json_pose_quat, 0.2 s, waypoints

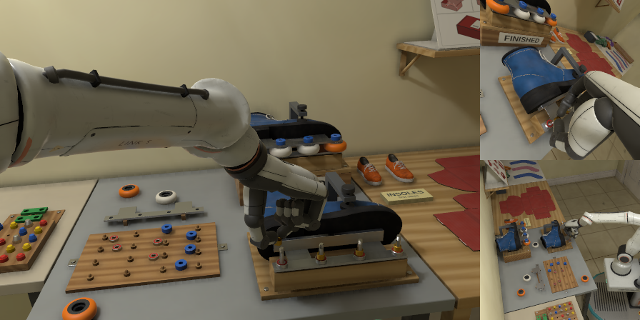R 484 -173 115, 0 0 -100, 74 -67 0, 0, tips 24 51 155, 27 79 157, 9 64 89, -14 61 80, -31 60 72. Base. Camera -110 -239 516, 90 20 -38, 19 -98 -5
{"arm": {"position": [0.484, -0.173, 0.115], "rotation": [0.001, 0.914, 0.406, 0.001], "gripper": 0.000, "thumb": [0.024, 0.051, 0.155], "index": [0.027, 0.079, 0.157], "middle": [0.009, 0.064, 0.089], "ring": [-0.014, 0.061, 0.080], "little": [-0.031, 0.060, 0.072]}, "base": [0.000, 0.000, 0.000]}

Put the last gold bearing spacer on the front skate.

{"arm": {"position": [0.485, -0.178, 0.109], "rotation": [0.002, 0.914, 0.406, 0.002], "thumb": [0.026, 0.061, 0.151], "index": [0.028, 0.069, 0.153]}, "base": [0.000, 0.001, 0.000]}
